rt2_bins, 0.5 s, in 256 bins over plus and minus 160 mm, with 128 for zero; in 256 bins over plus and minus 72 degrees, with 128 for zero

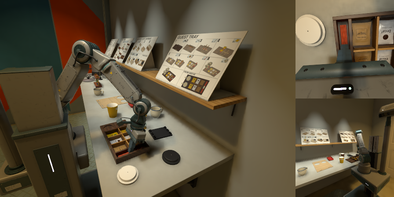R -237 -321 785, -1 27 -96, 100 6 0, 0. Base. Camera -744 -148 1264, 83 -42 -37, -45 -89 2

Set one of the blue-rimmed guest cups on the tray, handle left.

0 127 128 148 128 128 128 255 128 128 128
